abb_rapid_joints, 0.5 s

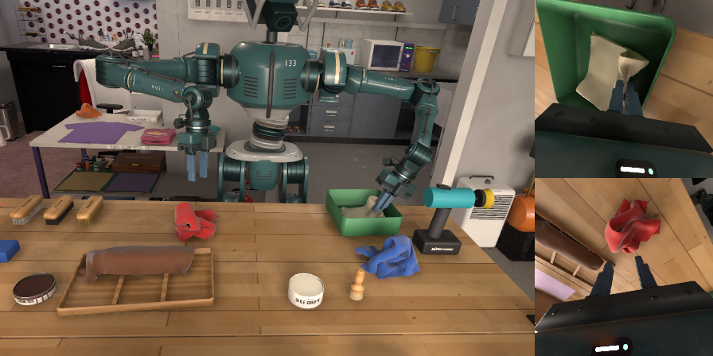R joints 96 53 -100 119 81 -80 7, 430 -200 171, 18 0 -98, -85 50 -15, 39. L joints 49 84 -77 106 106 -55 15, 355 352 41, 4 -44 -90, -7 90 -44, 5. Torso joints 496. Base. Camera 1352 -60 604, -90 5 -43, 3 100 6
T_ROB_R: MoveAbsJ [95.9,52.8,-99.9,118.9,81.1,-79.7,7.3], vmax, fine, tool0;
T_ROB_R: g_MoveTo 38.8;
T_ROB_L: MoveAbsJ [49.4,83.7,-77.2,105.6,105.5,-54.9,14.5], vmax, fine, tool0;
T_ROB_L: g_MoveTo 5.4;
Set_torso [496.2];
Set_base [0.0,0.0,0.0];

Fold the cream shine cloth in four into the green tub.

T_ROB_L: MoveAbsJ [49.5,83.4,-77.2,105.8,104.2,-55.3,15.8], vmax, fine, tool0;
T_ROB_L: g_MoveTo 20.4;
Set_base [0.0,-0.2,0.0];
